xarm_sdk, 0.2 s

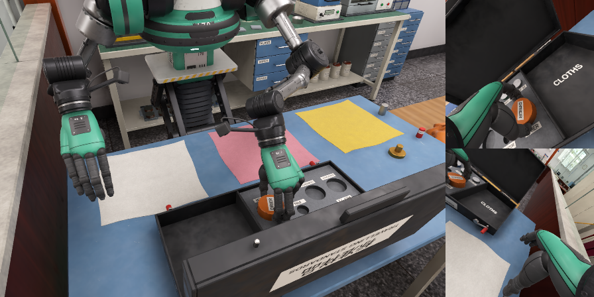R 409 -347 129, 0 1 -100, 100 0 0, 96, tips 15 -12 123, 21 106 124, 4 106 125, -13 107 122, -28 104 102. L 577 -23 56, 1 0 -100, -100 6 -1, 52, tips 16 -12 124, 24 -79 125, 7 -79 125, -10 -43 56, -22 -42 51. Base. Camera 925 -301 546, -72 33 -61, 41 91 1
right.set_servo_cartesian([409.3, -346.5, 128.5, -179.9, -0.5, 90.0])
right.set_gripper_position(850)
right.move_thumb(15.0, -12.0, 123.1)
right.move_index(21.1, 105.7, 124.2)
right.move_middle(4.0, 106.3, 125.3)
right.move_ring(-12.5, 106.7, 121.6)
right.move_little(-28.2, 104.4, 102.2)
left.set_servo_cartesian([576.6, -22.5, 56.1, -179.7, -0.1, -93.5])
left.set_gripper_position(456)
left.move_thumb(16.0, -12.4, 124.2)
left.move_index(23.8, -79.1, 125.3)
left.move_middle(6.6, -78.7, 125.2)
left.move_ring(-9.9, -43.2, 55.8)
left.move_little(-21.8, -41.7, 51.3)
base.move(0.0, 0.0, 0.0)

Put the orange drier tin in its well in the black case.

right.move_thumb(14.9, -12.0, 123.1)
left.set_servo_cartesian([576.2, -22.5, 54.4, -179.6, -0.1, -93.6])
left.set_gripper_position(327)
left.move_thumb(17.2, -26.5, 123.1)
left.move_index(23.0, -72.3, 124.5)
left.move_middle(6.5, -71.6, 123.3)
left.move_ring(-10.0, -43.5, 55.5)
left.move_little(-21.3, -41.2, 51.7)
